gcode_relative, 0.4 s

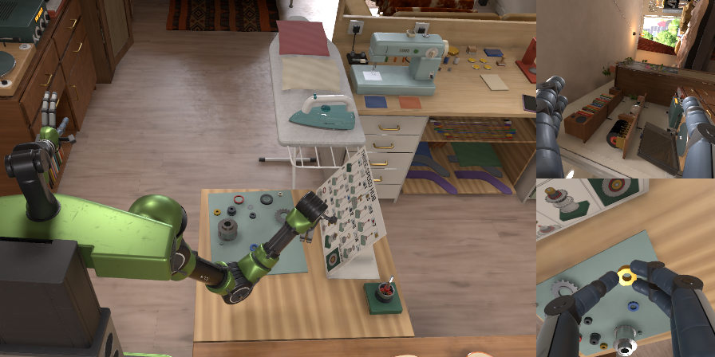R 397 -636 904, 1 -1 -100, -97 22 -1, 13, tips 0 -16 145, 12 13 147, -12 14 146. L 643 220 1176, 95 0 32, 32 0 -95, 126, tips 0 75 145, 12 -74 147, -12 -74 147. Base. Camera -622 -440 2203, 70 -3 -71, 3 -100 7

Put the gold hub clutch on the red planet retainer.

T1 G91 G1 X-61.5 Y-57.6 Z39.4 A0.0 B-0.3 C-4.2 S0.0
